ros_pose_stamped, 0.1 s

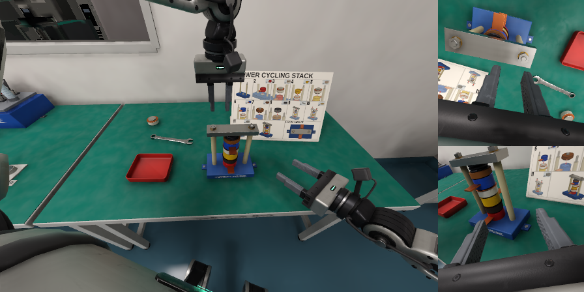R 413 -97 134, 57 80 -18, 82 -58 0, 68. L 463 131 276, 1 0 -100, -34 94 -1, 30. Base. Head 17 46. Camera 117 24 490, 66 21 -72, 30 -95 0
right_pose: {position: {x: 0.4134, y: -0.0975, z: 0.1342}, orientation: {x: -0.681, y: -0.353, z: -0.570, w: 0.296}}
right_gripper: {position: 0.0680}
left_pose: {position: {x: 0.4633, y: 0.1308, z: 0.2762}, orientation: {x: -0.171, y: 0.985, z: -0.003, w: 0.003}}
left_gripper: {position: 0.0300}
base: {forward: 0.0000, left: 0.0000, turn_left: 0.000}
head: {pan: 0.305, tilt: 0.801}

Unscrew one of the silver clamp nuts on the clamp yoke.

right_pose: {position: {x: 0.4134, y: -0.0976, z: 0.1341}, orientation: {x: -0.681, y: -0.353, z: -0.570, w: 0.296}}
left_pose: {position: {x: 0.4580, y: 0.1359, z: 0.2607}, orientation: {x: -0.173, y: 0.985, z: -0.003, w: 0.003}}
head: {pan: 0.303, tilt: 0.798}
